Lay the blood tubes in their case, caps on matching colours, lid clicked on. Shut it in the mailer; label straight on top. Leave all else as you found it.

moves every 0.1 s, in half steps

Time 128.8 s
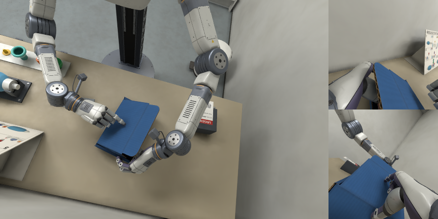C569 R481676294566568470562427472064t515493624i515600625m506543574r490540566l479539559e400667386 L491675262433568530541499591023t516471624i523435625m509432624r490460559l478460554e568635343

Li501501501m498503501l501501504
Lr500500502l501501504
Lr500500502l501500504
Lr500500502l500500502
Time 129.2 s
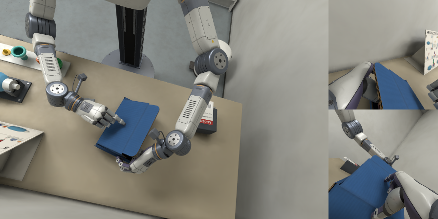C569 R481676294566568470562427472064t515493624i515600625m506543574r490540566l479539559e400667386 L491675262433568530540499591021t515471624i524435626m507435625r490460563l479461559e568635343

L511490495r500500502
L528472485r500500502
L549450472r500500502
L562436463
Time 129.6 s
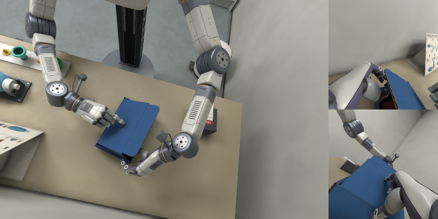C569 R481676294566568470562427472064t515493624i515600625m506543574r490540566l479539559e400667386 L498668258433568530540499591021t515471624i524435626m507435625r490460566l478461560e568633343

L566432460
L564434463
L555442468
L541456475
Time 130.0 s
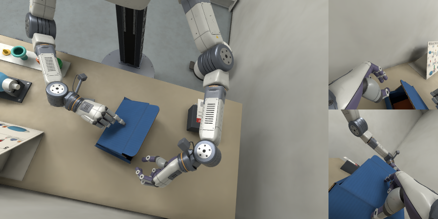C569 R481676294566568470562427472064t515493624i515600625m506543574r490540566l479539559e400667386 L510656252433568530540499591021t515471624i524435626m507435625r490460566l478461560e567625339

R502502498502500504500 L521484492492500499500t500498500i500502500m500502500
R506504497506500513500 L499512512477500497500t500490497i499506498m499505498r500500498l501499499e545516527
R509506495508500521500 L485534528465498496500t500497499i500503499m500502499r500501500l501500500e567536543
R513506494511500525500 L480540536460498499500t501491497i499505498m500505498r500500498l500499498e568542551
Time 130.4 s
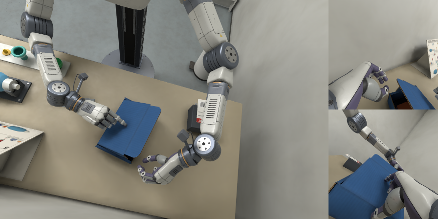C569 R482677293560575472568434469065t515493624i515603624m506543574r490540566l479539559e398665384 L510659254435573519540513591011t515465623i523440624m506439624r490460565l479461559e573627343

R513508494513500523500 L480542535460498499500t500502501i500499501m500500501r500500501l500500501
R511510495513500523500i501497501 L478540535460498499500t500495499i499502500m500503499r500499499l500500499
R509512495511500525500i501497501 L476540533460500499500t501489497i499506499m499506498r500500497l501500497
R509510495511500525500i501496501 L478542535460500499500t500503501i500499500m500500501r500500501l500500501
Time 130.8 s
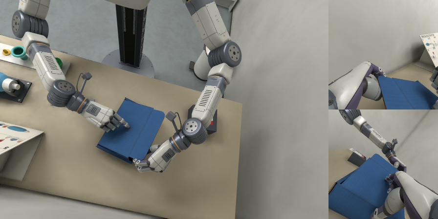C569 R483678293548585478577447465065t515493624i516603625m506543574r490540566l479539559e397658378 L506666259436577497540537584000t516458621i523441625m506444623r490460563l479461557e582635352

R509512495511500525500 L478542535460500499500t499508503i501498501m500496502l500500502
R511516493513500527500i499495501 L474544539460500499500t499513504i501498501r500500502l500500502
R511518493513500527500 L473544543459500497500t501509503r500500501
R511516493513500527500i498497501 L477548547461502494500t502507502
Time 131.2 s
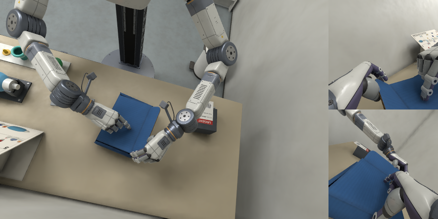C569 R484680292532593485585464461074t516482621i516598626m506543574r490540566l479539559e398652372 L503673265437574476541557571016t513470625i524438626m506439625r490460566l479461559e585645361

R511512493508500519500t499513504 L503534546467504492500t503504501
Rt499517505i500502500 L539512544481510488500t504502500e533510547
R510500497500500500500t498520505i500503499 L571486538494514483500t506500500
Rt499513504i500496501 L588468532504518481500t505498500
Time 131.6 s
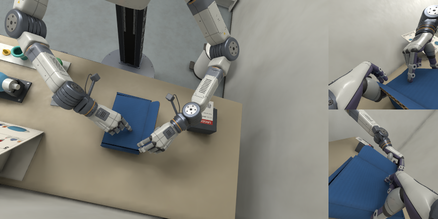C569 R485681292526596488587471460065t514492624i515601625m506543574r490540566l479539559e400648369 L512674273442577473552560561019t516472625i524438626m506437626r490460566l479461559e591648370

Rt500512503i500487503m500500497r500500497l500500498 L583464525508516483500t503497500
R502502500500500500500t501511503i500486503 L566470517509512487500t501497499
Rt501508502i500489502m500500497l500500497 L539482510507508491500t500496499m500502500
Rt501508502i501491501m500500497r500500497 L521492504
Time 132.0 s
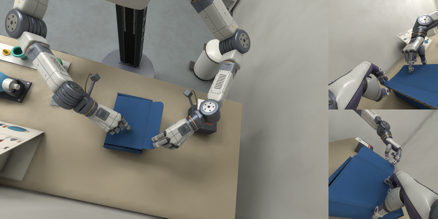C569 R485681292527596487587470460058t514496625i515593627m506544571r491540563l479539557e400648369 L523669277447583481561553559016t517470625i524438626m506438626r490460566l479461559e598639372

Rt501509502i501491501m500500497l501500498 L506498499t500497499m500502499
Rt501509502i501491501m500500497r500500497l501501498 Lt500497499
Rm500500497r500500497l500501498 Lt499497499
Rt500506501i500494500m500500497l500500498 Lt499496499
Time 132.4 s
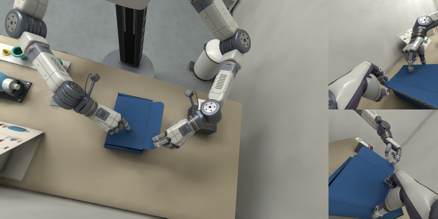C569 R485681292527595487587470460055t515497626i515592627m506544567r491540559l479540554e400648369 L524668277447583482561552559016t516469624i524438626m506439625r490460566l479461559e598639372

Rt500504501i500496500m500500497r499501497l500500498
Rt500503501m500500497l500501498
Rt500501500i500498500m500501498
Rt501499500i500501500m500501500r500502500 L502500500t500496500
Rt501498500m500500503r500501502l500500501 L514498500
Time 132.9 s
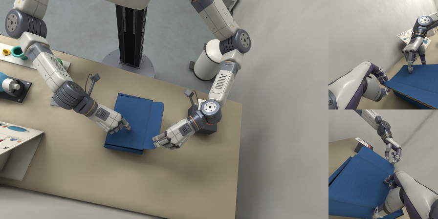C569 R485681292527595487587470460058t515496625i515593627m506544564r490542557l478541552e400648369 L524668277447583482561552559015t515468625i524438626m506439625r490460566l479461559e598639372

Ri500501499m500500504r500500503l500499503 L528496503t500496499
Rt500498499i500504499m500499504r500499504 L537494504
Rt500498499i500508498m500500506r500499504l500499504 L531496505t500500499
Ri501508499m500500506 L518498502t500502501m500499501
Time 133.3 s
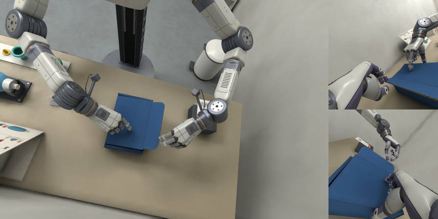C569 R485682292526596488587471460062t515494624i515599625m506544570r490541562l478540556e400648369 L530667278447583482561552559011t515465624i524438626m506440625r490460566l479461559e600638375

Ri501506499m500500505r500500502 Lt500503501
Rm500500503r500500502l501500502
Rr500500502
Rr500500502
Ri500498501l500500501
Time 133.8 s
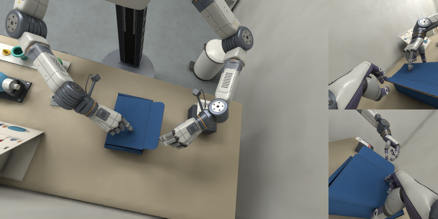C569 R485682292526596488587471460065t515494624i515603625m506544574r490541565l479540559e400648369 L530667278447583482561552559014t515468625i524438626m506438626r490460566l479461559e600637375

Rr500499501
Ri499497501r500499501l500499501
R500500500i499497501
R500500498500496500500 L494498505503496494500
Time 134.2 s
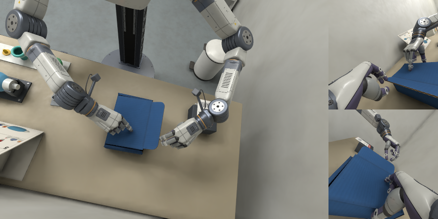C569 R485681292526596488587471461064t515494624i515601625m506544574r490540566l478539560e400648369 L530667278447583482561552559014t515468625i524438626m506438626r490460566l479461559e600637375

R499502494500488500500 L486496516506488481500
R499502490500482500500 L479494525509480471500
R499500490500480500500 L475494531510478467500
R499500490500482502500 L483504524509480471500
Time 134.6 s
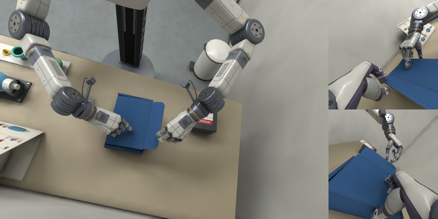C569 R485681290528596491591470471063t515494624i514600626m506544574r490540566l478539560e403647367 L527667283466592482562536570014t515468625i524438626m506438626r490460566l479461559e605627375

R501500490500482502500i501498500 L495522513504486479500
R501502490500480502500i501499500 L506544503503494494500
R501502490500480500500 L514556500505498511500
R501500492500484500500i500501500 L514564498507500525500
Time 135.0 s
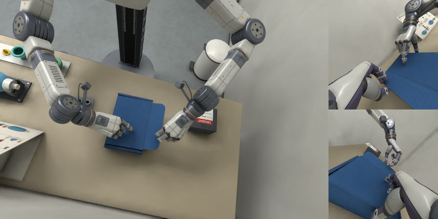C569 R485682289529596494594471483063t515494624i515599626m506544574r490540566l478539560e409644364 L528675284467593483559534573014t514468625i524438626m506438626r490460566l479461559e605626375

L510568499506500534500
Ri500501500 L502566500503500530500m500501500e485556512
L492566503502498520500m500500499
L480556504
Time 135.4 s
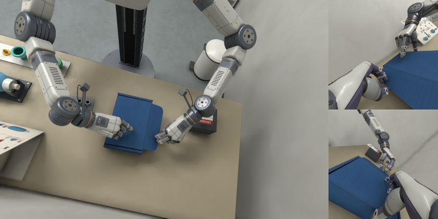C569 R485681289528596495595471485064t515493624i515600625m506544574r490540566l478539560e410643363 L528687284452586485552542574014t515468625i524438626m506439625r490460566l479461559e603636377

R500500498 L470542505502500502500t501500500
L472526505m500500501
L480518504i500501500m500500501
L490514503
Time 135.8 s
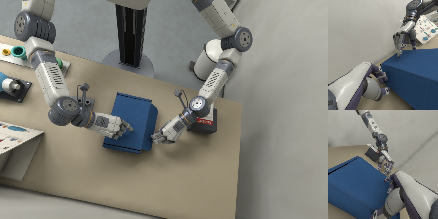C569 R485681289528596495595471485067t515490623i515600625m506544574r490540566l478539560e410643363 L524690284451586485551542575014t515468625i524439626m506439625r490460566l479461559e600639377

hold
Rt500504502
Rt500505502
Rt500506502
Rt500507502
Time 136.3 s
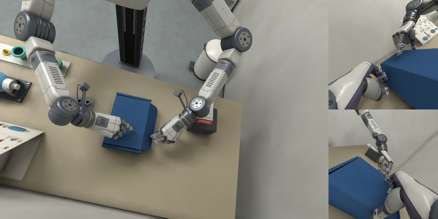C569 R485681289528596495595471485068t515489624i515600625m506544574r490540566l478539560e410643363 L524690284451586485551542575014t515468625i524439626m506439625r490460566l479461559e600640377

Rt500508502 L512508499
Rt500509502 L540502493i500501499
L557496489
Rt500507501 L557492489
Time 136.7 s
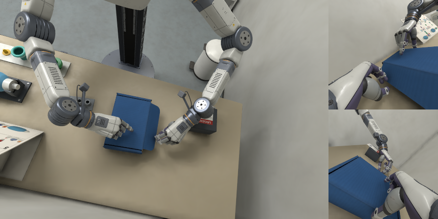C569 R485681288528596495595471485062t515495625i515600625m506544574r490540566l478539560e410643363 L530690283452586486552542575014t515468625i524439625m506439625r490460566l479461559e601640378

L541492491
Rt500502500 L520496496
Li500499501
Rt500499500
